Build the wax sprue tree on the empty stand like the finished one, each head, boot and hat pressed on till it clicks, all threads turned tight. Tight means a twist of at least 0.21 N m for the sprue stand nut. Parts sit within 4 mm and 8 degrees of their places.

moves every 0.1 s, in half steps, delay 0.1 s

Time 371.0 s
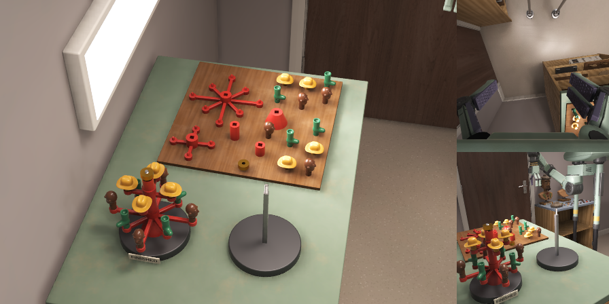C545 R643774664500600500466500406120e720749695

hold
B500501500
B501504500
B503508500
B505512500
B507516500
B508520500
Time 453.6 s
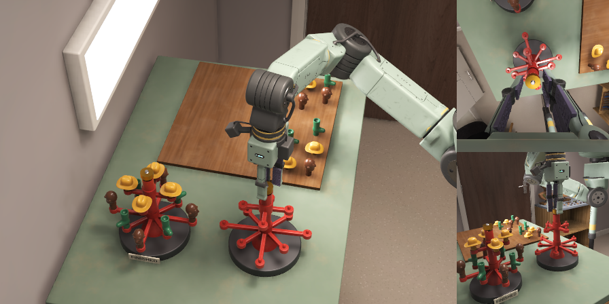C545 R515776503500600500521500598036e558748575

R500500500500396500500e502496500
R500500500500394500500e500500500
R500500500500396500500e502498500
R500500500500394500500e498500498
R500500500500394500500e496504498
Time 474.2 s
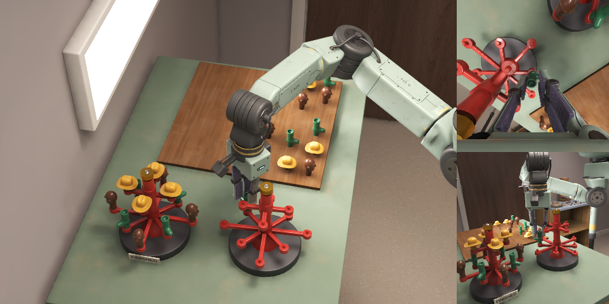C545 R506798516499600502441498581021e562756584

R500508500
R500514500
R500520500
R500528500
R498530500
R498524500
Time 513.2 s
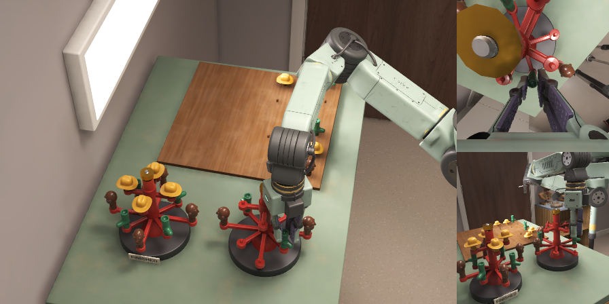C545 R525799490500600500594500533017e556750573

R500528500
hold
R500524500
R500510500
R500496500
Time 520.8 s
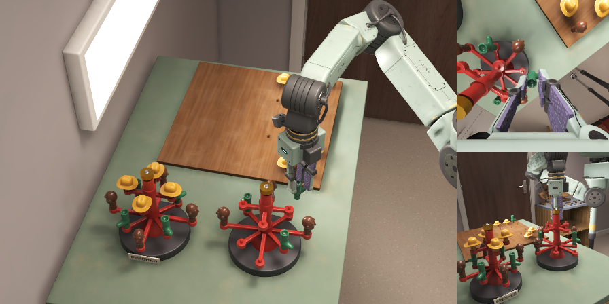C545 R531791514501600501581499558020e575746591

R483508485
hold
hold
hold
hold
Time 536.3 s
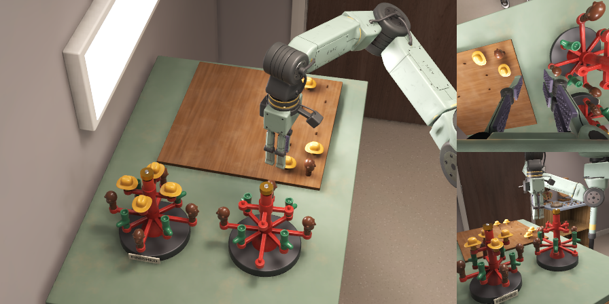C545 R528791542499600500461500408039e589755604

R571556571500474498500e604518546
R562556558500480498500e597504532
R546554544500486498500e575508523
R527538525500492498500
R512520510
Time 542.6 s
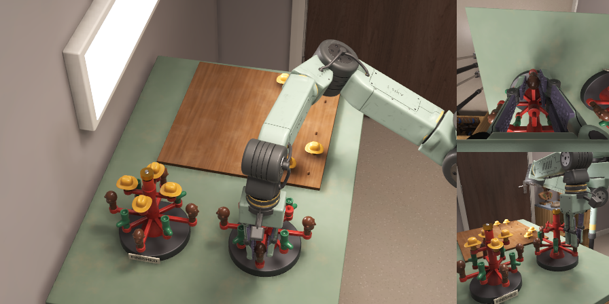C545 R512799481499600498401499517024e550751563

R498522500
R498524500
hold
hold
R498510500
R498502500
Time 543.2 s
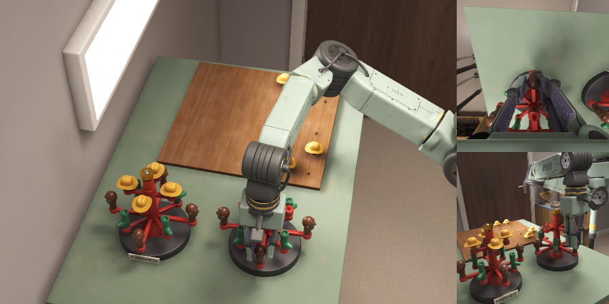C545 R512800480499600498401499517024e550751563

R500500500
hold
hold
R500500500500500500512
hold
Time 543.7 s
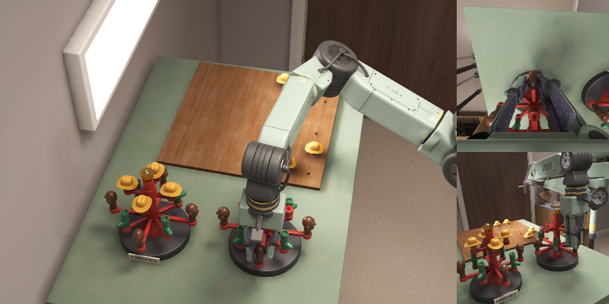C545 R512800480499600498401499517024e550751563

hold
hold
R500488500
R500466500
R500434504
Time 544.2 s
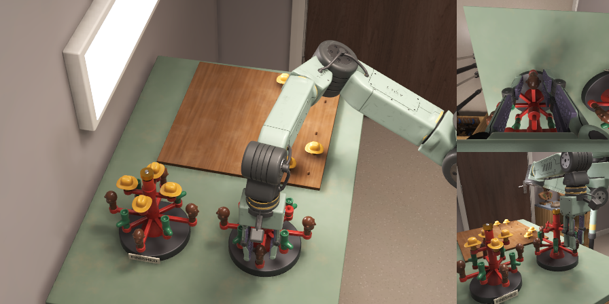C545 R512799481499600498401499517036e551750563

R501408514
R507392532500508500500
R512394554500520500500
R517410579502534498500
R522430601502546498500
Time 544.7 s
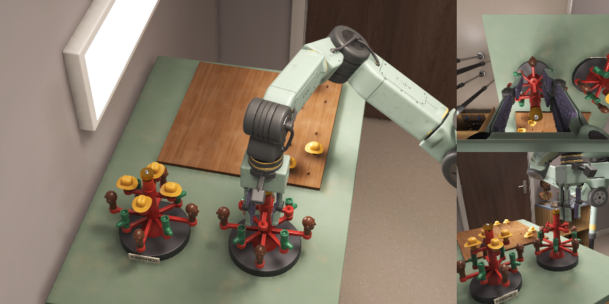C545 R514774489498600497404499526036e559738567

R526460615502560498500e559492576
R527490625502572498500e559514586
R525520623502576498500
R526542621502580498500
R526558617500580498500
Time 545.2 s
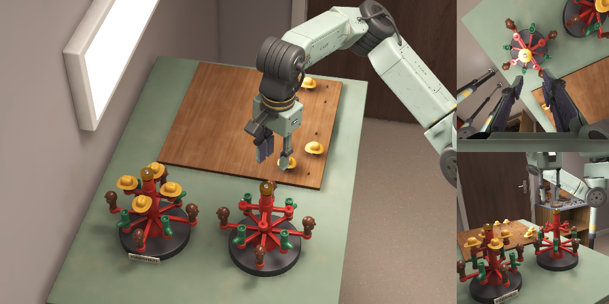C545 R520769520498600500435499576036e577739588

R524568611500578498500
R522576605500574498500
R522582601500572498500
R521586593500564498500
R519590585502554498500
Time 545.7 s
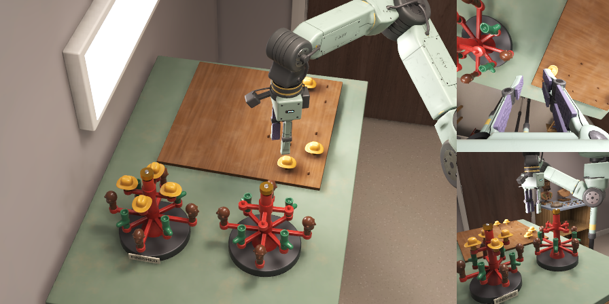C545 R527788548499600500499500600036e599744604

R516582567502538500500
R510566544500522500500
R507544524500512500500
R502522510
R500504502
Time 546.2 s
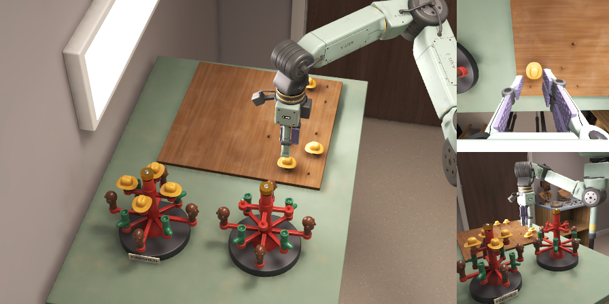C545 R530806561500600500525500597036e607750608

hold
hold
R500522500
R500544500
R500550500
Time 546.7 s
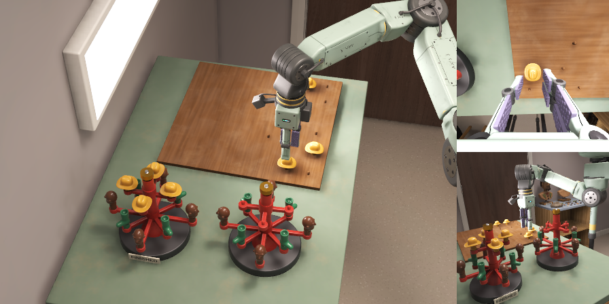C545 R530810561500600500525500597036e606751609

R500538500
R500522498
hold
hold
hold
R500500500500502500464
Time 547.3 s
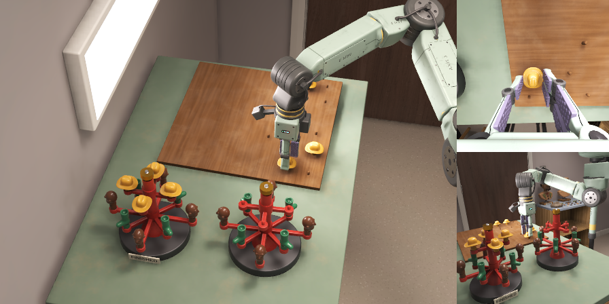C545 R530816561500600500525500597036e606754610

hold
R500500500500500500500
hold
hold
hold
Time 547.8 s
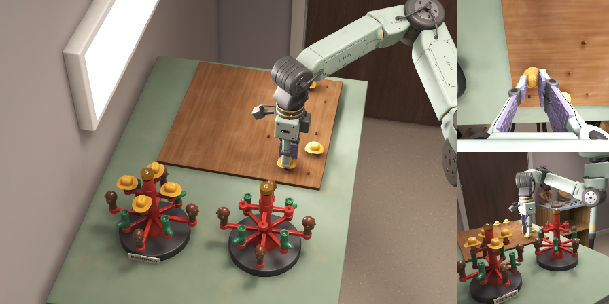C545 R530816561500600500525500597019e606754610

hold
hold
R500488500
R500466500
R490446492
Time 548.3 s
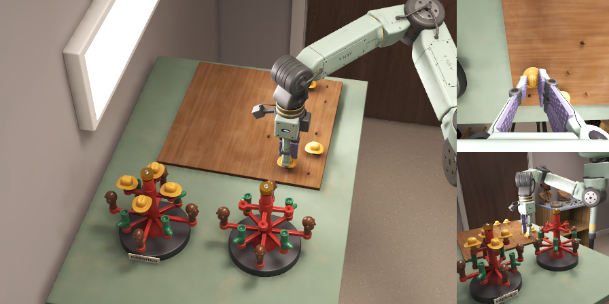C545 R530813561500600500525500597018e606752609

R473434473500498500500e460494487
R456432454e429504479
R444436440500496498500e417492467
R441440430500496500500e418474453
R439442424500494500500
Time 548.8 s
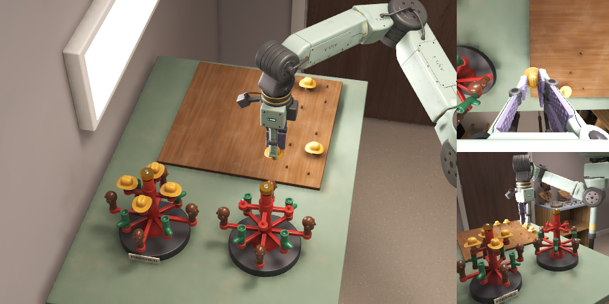C545 R518795548501600500522500597018e589749602

R441446422500494500500
R441450416500494502500
R447452412500494502500
R453454408500494502500
R465460405500496502500e441484428
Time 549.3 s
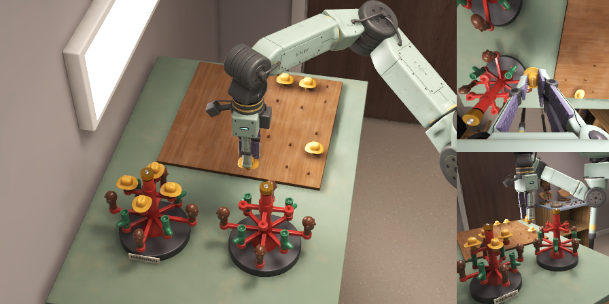C545 R504782526501600500517500599018e570741583

R478466397500496502500e435506430
R493478408e450510444
R511490426500498500500
R516496455
R511500480
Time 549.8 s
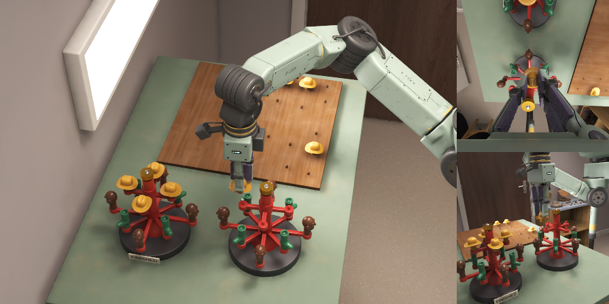C545 R503777505500600501515499599018e560741570

R502502496
hold
hold
R500512502496502500500
R500522502494506500500
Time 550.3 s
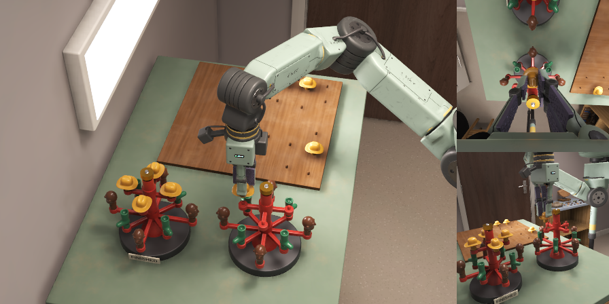C545 R503777504500600500515500599018e560741571

R500524502494504500500
R500516500
R500512500
R500512500
hold
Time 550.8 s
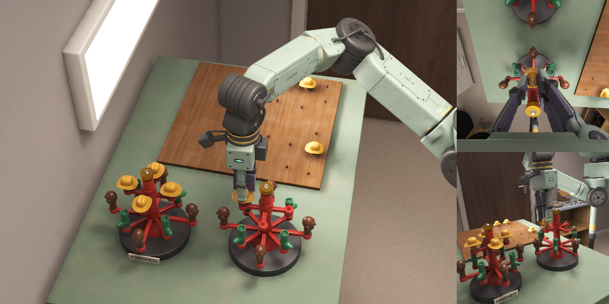C545 R503782505500600497517503599018e560744573

hold
hold
R500506500
R500514500
R500522500
R500526500
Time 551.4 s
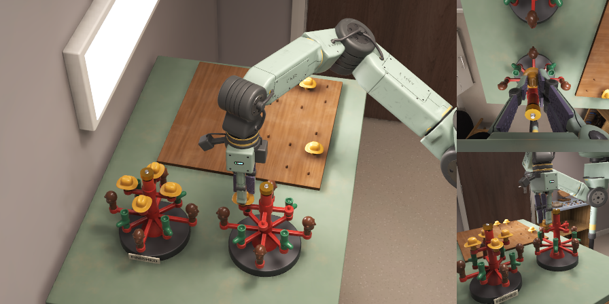C545 R503783504500600497517503598018e559744573

hold
hold
R500512502
R500498502
R500494500
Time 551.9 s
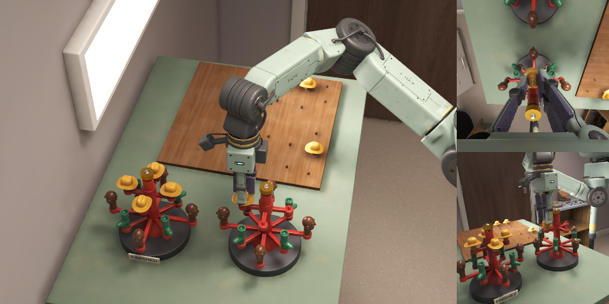C545 R503783504500600497517503598018e560744573

hold
hold
R500494500500500500516
hold
hold
